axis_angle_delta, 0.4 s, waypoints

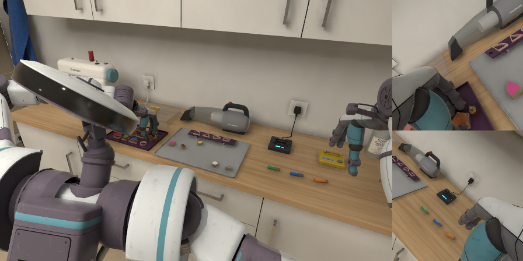R 384 -633 234, 0 0 -100, 100 0 0, 119, tips 21 -14 152, 30 130 154, 6 130 155. L 715 73 36, 3 -2 -100, -97 26 -3, 28, tips 21 -35 153, 34 -83 154, 9 -83 154. Base. Camera -274 -297 623, 87 13 -48, 16 -99 3

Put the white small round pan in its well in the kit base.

right position: 0.0 0.0 0.0
left position: -2.0 -4.7 2.6; rotation: 0.07 -0.01 -1.00 6.8; gripper: 2.9; thumb: 0.0 0.2 0.0; middle: 0.0 -0.1 0.0
base: 0.0 0.0 0.0
